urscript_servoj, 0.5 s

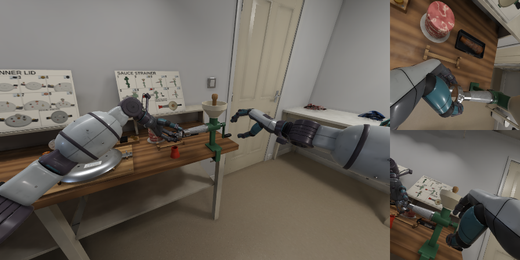R joints 121 71 -85 109 33 -4 64, 847 -255 1027, 59 51 -62, 59 25 77, 60, tips 22 17 153, 30 98 155, 5 98 155. L joints 105 35 -49 85 87 -76 108, 888 40 986, -7 -95 -30, -54 -21 82, 52, tips 21 -21 153, 30 -94 155, 6 -93 154. Torso joints 280. Base. Head -4 23. Camera 270 -6 1265, 92 -6 -39, -7 -100 0
servoj([2.1116, 1.2431, -1.4903, 1.8961, 0.5828, -0.0732, 1.1104]) # right
rq_move(126) # right
set_thumb([0.022, 0.017, 0.153]) # right
set_index([0.030, 0.098, 0.155]) # right
set_middle([0.005, 0.098, 0.155]) # right
servoj([1.8260, 0.6033, -0.8513, 1.4879, 1.5232, -1.3335, 1.8830]) # left
rq_move(143) # left
set_thumb([0.021, -0.021, 0.153]) # left
set_index([0.030, -0.094, 0.155]) # left
set_middle([0.006, -0.093, 0.154]) # left
set_torso([0.280])
set_base([0.000, 0.000, 0.0000])
set_head([-0.0658, 0.4032])

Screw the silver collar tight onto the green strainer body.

servoj([2.1125, 1.2433, -1.4909, 1.8962, 0.5829, -0.0735, 1.1104]) # right
rq_move(125) # right
set_index([0.030, 0.097, 0.155]) # right
servoj([1.8384, 0.5294, -0.8602, 1.4158, 1.5620, -1.3128, 2.0251]) # left
rq_move(174) # left
set_thumb([0.023, -0.031, 0.151]) # left
set_index([0.030, -0.085, 0.154]) # left
set_middle([0.007, -0.090, 0.154]) # left
set_base([0.000, 0.000, 0.0001])
